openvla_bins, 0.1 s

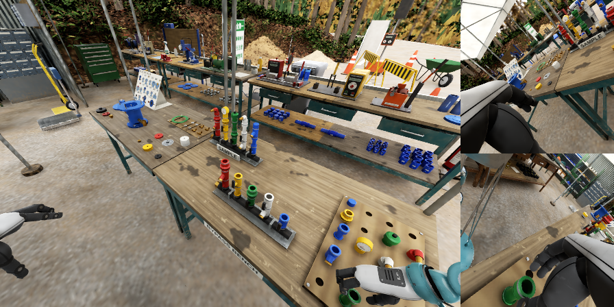R 322 354 429, -1 79 61, -89 -28 35, 42, tips 15 18 125, 24 75 125, 6 75 125. L -431 198 383, -1 60 80, 3 80 -60, 96, tips 15 12 123, 21 -106 124, 4 -106 125. Base. Head -8 38. Camera 620, 0 -79 -61

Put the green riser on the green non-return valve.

129 131 131 128 128 128 112 128 128 128 128 128 128 128 128 128 128 128 128 128 128 128 255 128 128 128 128 128 128 128 128 128 128 128 128 128 128
